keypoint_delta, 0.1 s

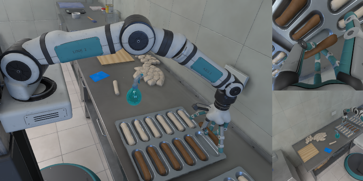R 387 620 591, 1 100 0, 93 0 38, 22, tips 0 -19 147, 99 -32 139, 12 15 147, -11 15 147, -101 -33 139. Base. Camera 1467, 5 58 81, 100 -8 0

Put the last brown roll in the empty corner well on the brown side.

R500499500513501505486501494t500505498i501500500m498496498r501497499l500500500 B501490500
